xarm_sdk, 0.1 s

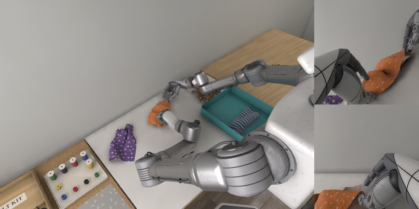R 787 -101 825, -6 81 -58, 100 7 0, 12, tips 15 30 134, 16 71 136, 6 46 81, -11 44 72. L 661 38 829, 63 9 -77, -76 -11 -64, 16, tips 15 -28 134, 17 -73 135, 7 -47 80, -11 -43 71. Base. Camera -22 549 1783, 58 -41 -70, -62 -79 -5
right.set_servo_cartesian([787.3, -100.7, 825.2, 179.8, -54.2, 94.4])
right.set_gripper_position(98)
right.move_thumb(15.3, 30.4, 134.1)
right.move_index(16.3, 70.6, 135.6)
right.move_middle(6.4, 46.5, 80.5)
right.move_ring(-10.9, 43.7, 71.7)
left.set_servo_cartesian([661.5, 37.9, 829.2, -140.2, -0.1, -82.1])
left.set_gripper_position(131)
left.move_thumb(14.9, -28.0, 134.1)
left.move_index(16.6, -73.5, 135.4)
left.move_middle(6.6, -47.1, 80.5)
left.move_ring(-10.6, -43.4, 71.5)
base.move(0.0, 0.0, 0.0)

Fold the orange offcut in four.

right.set_servo_cartesian([787.4, -94.2, 822.6, 179.7, -54.1, 94.4])
right.set_gripper_position(97)
right.move_thumb(15.5, 30.2, 134.1)
right.move_index(15.8, 70.6, 135.1)
right.move_middle(6.3, 46.7, 80.8)
right.move_ring(-10.9, 43.7, 72.0)
left.set_servo_cartesian([661.6, 38.0, 829.1, -140.1, -0.1, -82.1])
left.set_gripper_position(137)
left.move_thumb(14.9, -27.1, 134.7)
left.move_index(16.3, -73.9, 135.4)
left.move_middle(6.6, -47.0, 80.3)
left.move_ring(-10.6, -42.8, 71.2)
base.move(0.2, 0.0, 0.0)
